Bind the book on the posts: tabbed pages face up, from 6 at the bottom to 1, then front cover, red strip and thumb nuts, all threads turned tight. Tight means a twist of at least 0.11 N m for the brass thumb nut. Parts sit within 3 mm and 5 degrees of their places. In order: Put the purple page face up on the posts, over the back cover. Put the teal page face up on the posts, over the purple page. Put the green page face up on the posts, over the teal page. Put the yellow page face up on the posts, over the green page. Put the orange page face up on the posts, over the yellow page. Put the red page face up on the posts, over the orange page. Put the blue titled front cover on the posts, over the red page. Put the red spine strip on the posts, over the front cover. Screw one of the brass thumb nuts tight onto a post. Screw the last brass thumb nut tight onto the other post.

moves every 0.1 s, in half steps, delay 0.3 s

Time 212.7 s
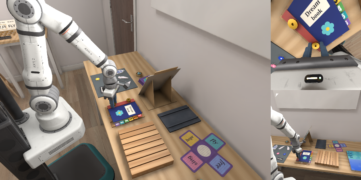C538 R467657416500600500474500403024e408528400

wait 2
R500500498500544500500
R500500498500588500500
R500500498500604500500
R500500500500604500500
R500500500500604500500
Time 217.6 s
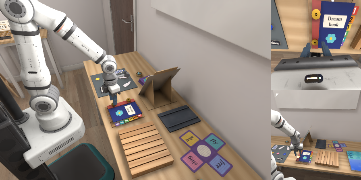C538 R467649415500600500550500413037e401527398

R516454464
R510472477
R505488489
R502496498
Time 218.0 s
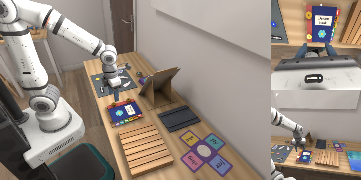C538 R470634407500600500550500413060e392526395

hold
hold
hold
hold
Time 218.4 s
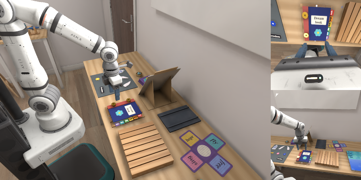C538 R471630404500600500550500413060e391526395

hold
hold
hold
hold
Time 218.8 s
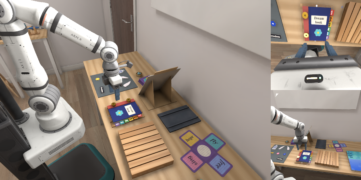C538 R471630404500600500550500413060e391526395

hold
hold
hold
hold
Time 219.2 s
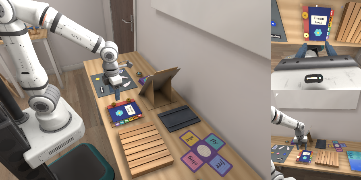C538 R471630404500600500550500413060e391526395

done
